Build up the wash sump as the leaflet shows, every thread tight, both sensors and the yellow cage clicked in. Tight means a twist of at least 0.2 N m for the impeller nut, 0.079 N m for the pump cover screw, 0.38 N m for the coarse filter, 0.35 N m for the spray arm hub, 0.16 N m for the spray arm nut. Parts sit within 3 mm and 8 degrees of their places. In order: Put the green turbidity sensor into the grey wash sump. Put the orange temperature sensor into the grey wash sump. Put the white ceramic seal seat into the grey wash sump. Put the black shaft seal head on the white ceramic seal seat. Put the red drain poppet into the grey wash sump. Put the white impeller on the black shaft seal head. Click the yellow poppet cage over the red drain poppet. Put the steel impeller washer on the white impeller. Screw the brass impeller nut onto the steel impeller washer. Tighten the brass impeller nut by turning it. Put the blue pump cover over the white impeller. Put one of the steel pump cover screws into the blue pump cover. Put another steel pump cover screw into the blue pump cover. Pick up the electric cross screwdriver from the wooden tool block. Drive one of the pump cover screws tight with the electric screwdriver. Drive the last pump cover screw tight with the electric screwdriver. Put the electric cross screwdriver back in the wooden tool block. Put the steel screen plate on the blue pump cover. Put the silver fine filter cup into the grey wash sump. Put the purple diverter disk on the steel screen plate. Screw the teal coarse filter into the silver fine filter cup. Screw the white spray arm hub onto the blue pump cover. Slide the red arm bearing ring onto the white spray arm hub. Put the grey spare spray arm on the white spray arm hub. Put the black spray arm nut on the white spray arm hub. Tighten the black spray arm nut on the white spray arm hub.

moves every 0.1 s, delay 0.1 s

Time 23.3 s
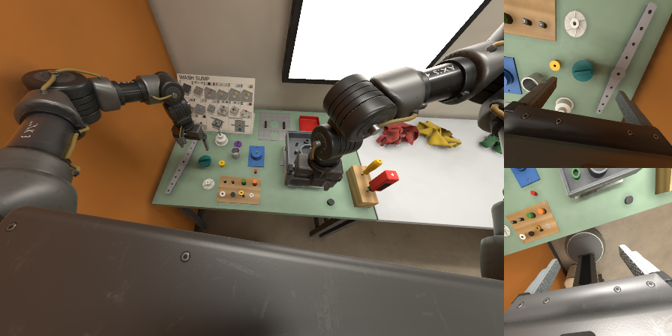C559 R542621306500600500599500485110e598533315 L433656371500600500401500515110e395562332

hold
R508500500500504500500e507493496 L500494500
R520499500500511500500e516482489 L500486500
R529498500500517500500e524477484 L500481500
R533498500500519500500e529484482 L501482499
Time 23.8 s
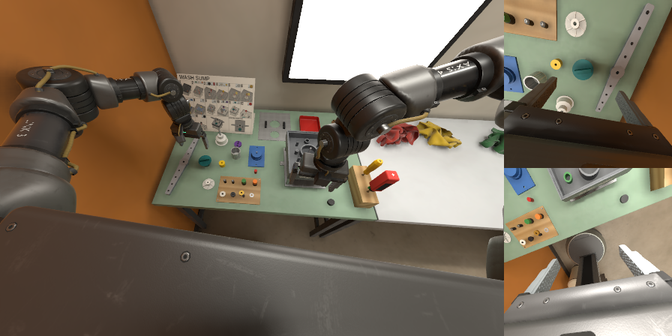C559 R547621306500600500597500475110e601529313 L434653371500600500401500515110e395560331

R534498500500519500500e533492481 L501488499
R534499501500520500500 L500495499
R533499501500520500500
R533499501500520500500
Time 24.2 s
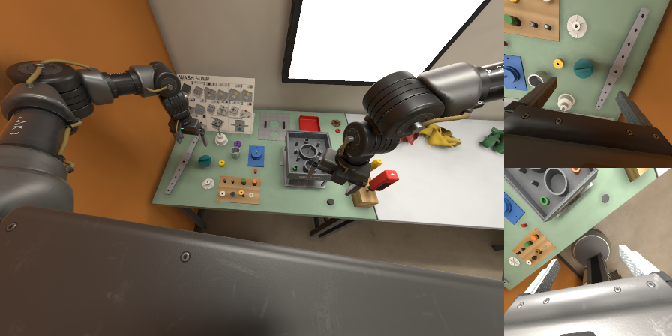C559 R560620307500600500586500450110e613525306 L433649371500600500401500515110e393557332

R533499500500519500500
R533499500500519500500
R533499500500519499500
R533499501500519499500
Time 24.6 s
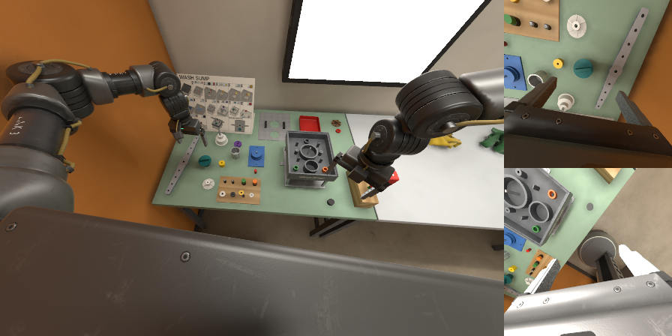C559 R574620307500600500569500428110e627527296 L433649371500600500401500515110e394557332

R533499501500519500500e524499473
R533499501500520500500e523502473
R533499501500520500500e522503473
R533499500500519500500
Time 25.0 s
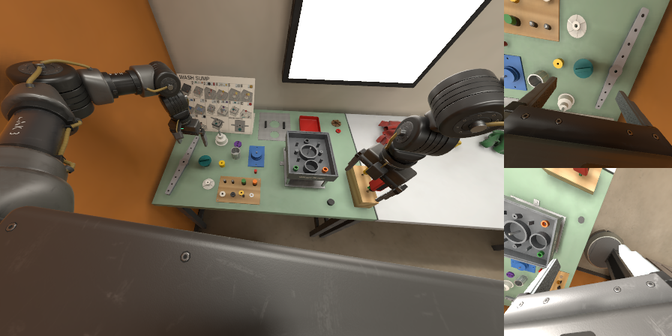C559 R587620307500600500547500412110e637527285 L433649371500600500401500515110e394557332

R534499500500519500500
R533499500500519499500
R533499501500519499500
R532499501500519500500
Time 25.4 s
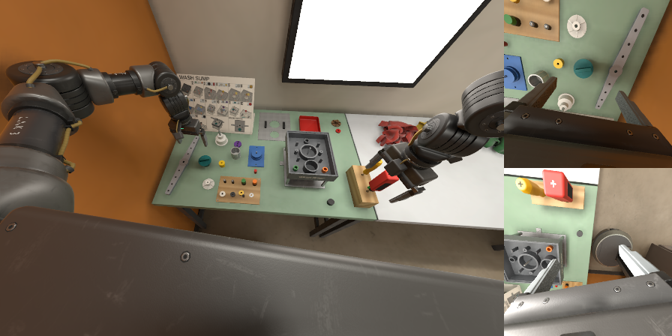C559 R599620307500600500524500403110e645530274 L433649371500600500401500515110e393557332

R533499501500519500500
R533499501500520499500
R532500500500519499500
R529501500500517500500e507502483
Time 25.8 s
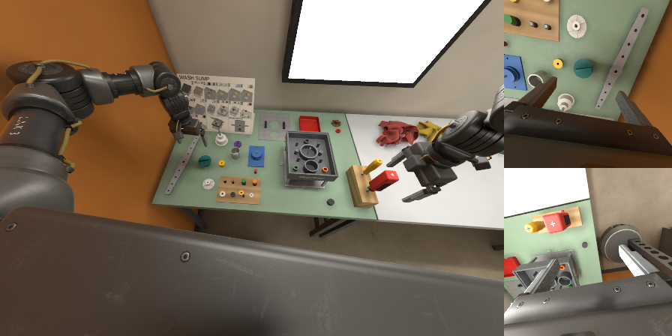C559 R615619308500600500493500400110e650532264 L433649371500600500401500515110e393557332

R521501500500512500500
hold
R502500500
hold
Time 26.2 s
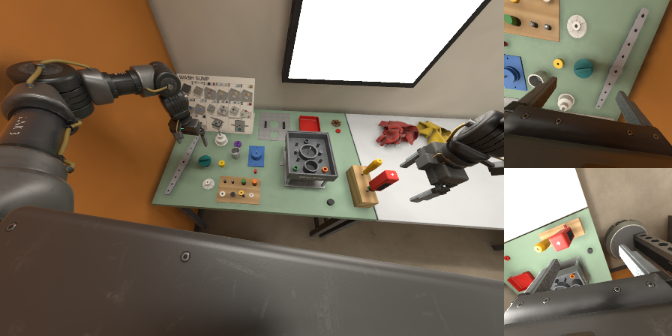C559 R622619308500600500479500402110e652533259 L433649371500600500401500515110e393557332

hold
B500500499
B500500494
B500500484
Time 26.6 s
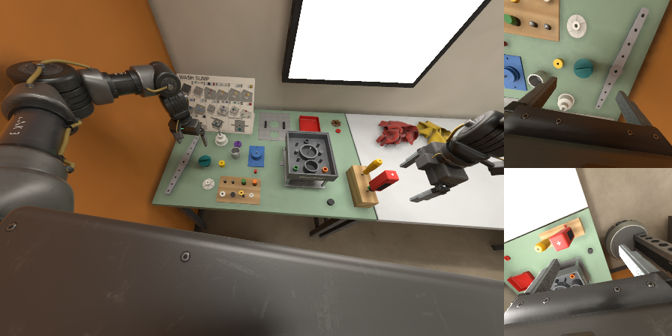C559 R622619308500600500480500402110e652533259 L433649371500600500401500515110e394557331

B500500472
L502499500 B500500462
R502501498 L503499500 B500500453
B500500445
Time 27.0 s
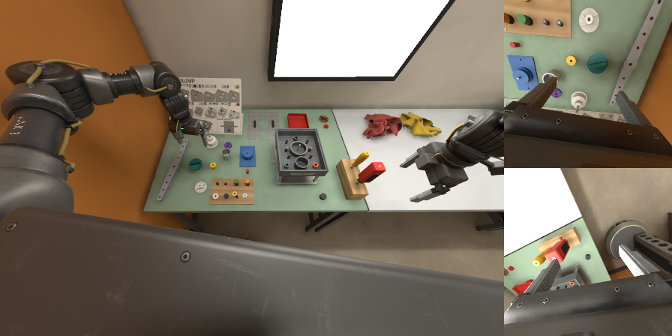C559 R622619308500600500480500402110e652533262 L434649371500600500401500515110e392557330

R501500499500501500500 B500500438
R501499499 B500500432
L500500500 B500500427
B500500424
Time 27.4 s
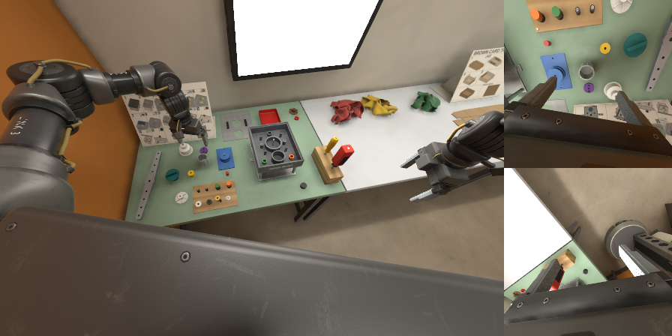C559 R622619307500600500479500402110e653533259 L434649371500600500401500515110e394557332

B500500422
B500500422
B500500424
B500500426
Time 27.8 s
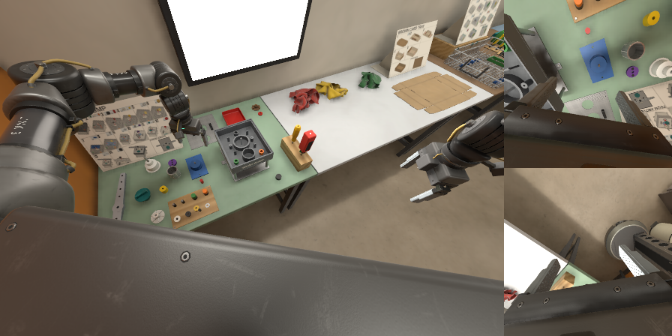C559 R622620307500600500479500402110e651533263 L434649371500600500401500515110e391557329

B500500431
B500500436
R499500500 B500500442
B500500450
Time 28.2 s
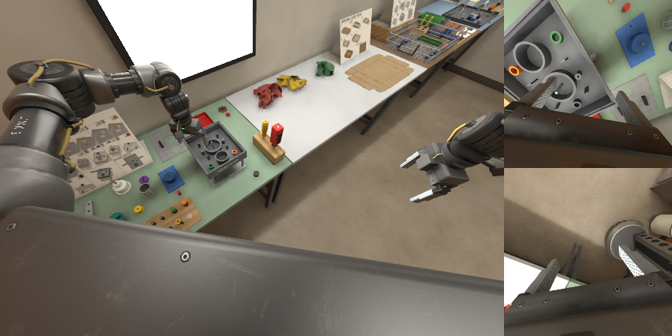C559 R622619307500600500479500402110e652533259 L434649371500600500401500515110e394557332

B500500460
B500500471
R498499501 L498500500 B500500480
hold
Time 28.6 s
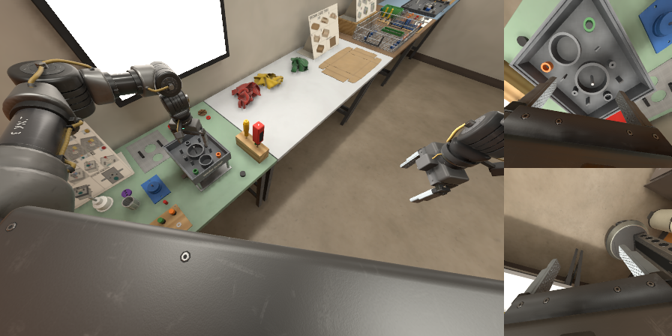C559 R622620307500600500479500402110e652533260 L434649371500600500401500515110e393557331

R498499501 L497500499
hold
R499500500 L499500500
hold
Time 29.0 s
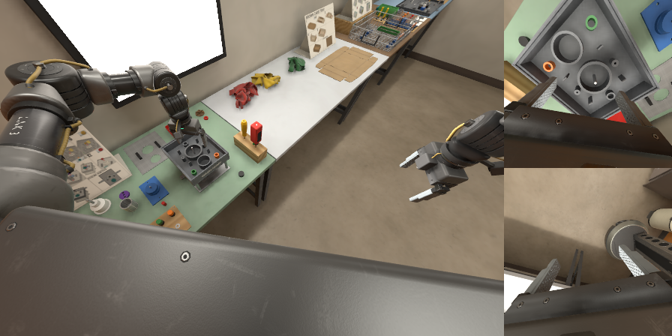C559 R622619308500600500479500402110e652533259 L433649371500600500401500515110e393557331

hold
hold
hold
hold
L499485498500503500460e497485499
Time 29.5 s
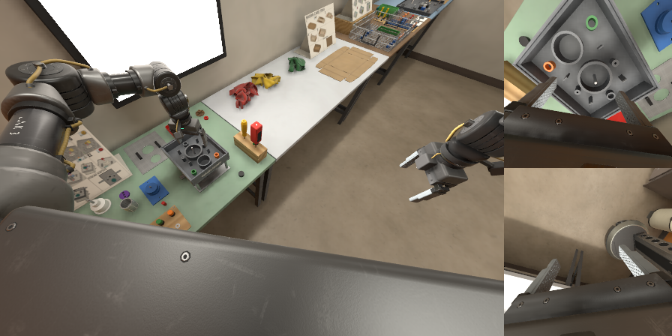C559 R622620308500600500479500402110e652533259 L433649371500600500401500515110e393557332

L497473493500507500460e493470498
L491480480500513500460e483472492
L485499465500518500500e474488485
L481513458500520500460e469502482
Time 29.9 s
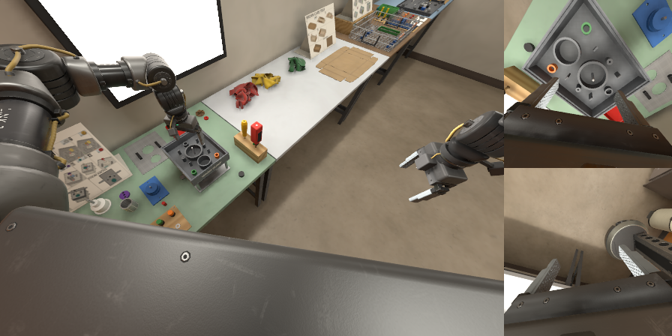C559 R622620308500600500479500402110e652533259 L433642369500600500402500521103e390549330

L480517458500520500460e471506481
L480520458499520500464e474510482
L482520459499520500500e472514478
L483519459500520500500e474514478
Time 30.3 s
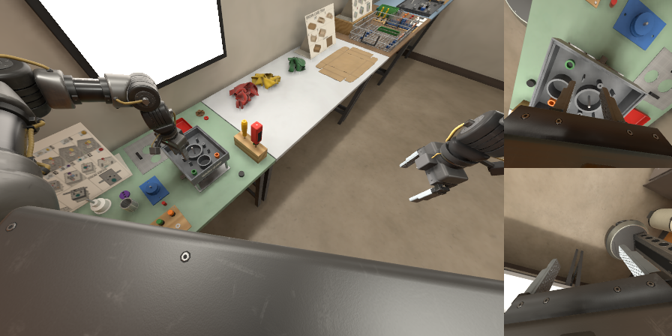C559 R622619308500600500479500402110e653533259 L425647353500600501412499547045e379551323

L483518459500520500500
L482518458500520500500
L480520458499520500500
L481519459500520500500
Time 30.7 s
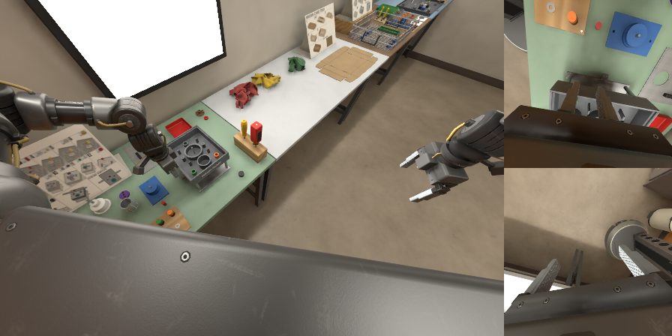C559 R622619308500600500479500402110e652533259 L418654336500600500429500570031e368556314

L481519459500520500500
L482519459500519500500
L482519459500519500500e482507474
L482519458500520500500
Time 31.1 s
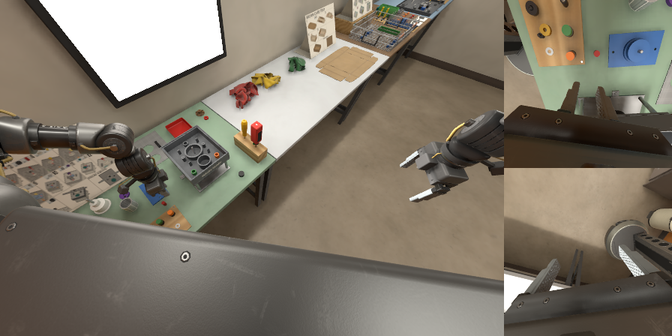C559 R622619308500600500479500402110e652533259 L409663317500600500455500589031e360560303

L482518459500520500500
L482518460499519500500
L483519462499518500500
L489521475500513499500
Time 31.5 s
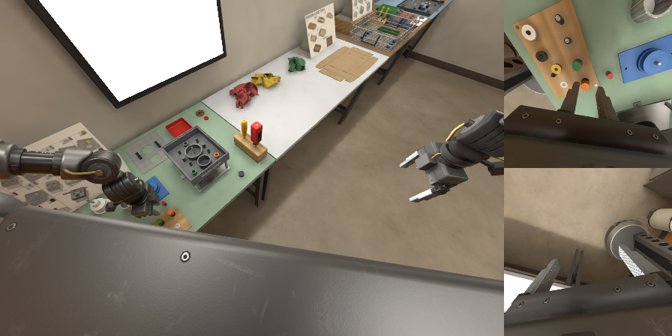C559 R622619308500600500479500402110e652533259 L403670302500600500478500598031e353564292

L495521488500507500500
L499515498
L501508500
hold
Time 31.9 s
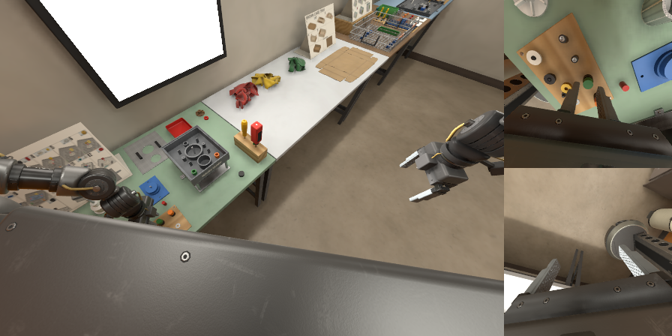C559 R622619308500600500479500402110e653533260 L399679294500600500494500600031e352567289

hold
hold
L500500500
hold
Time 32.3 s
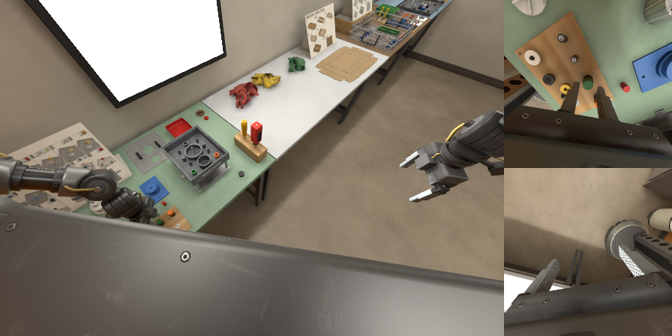C559 R622619308500600500479500402110e652533259 L399680294500600500493500600031e352567289

hold
hold
hold
L501508500
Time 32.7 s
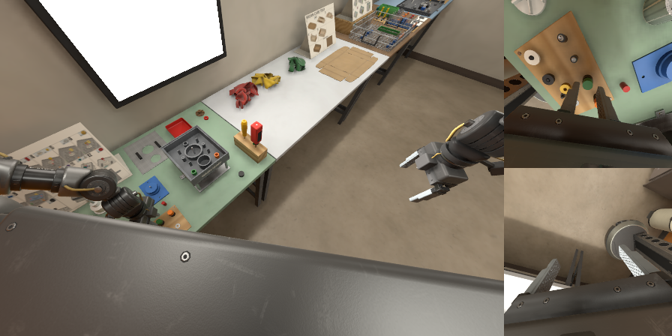C559 R622619308500600500479500402110e652533259 L399680294500600500493500600031e352567288

L501516500501500499500
L501518500
L500515500
L500508500
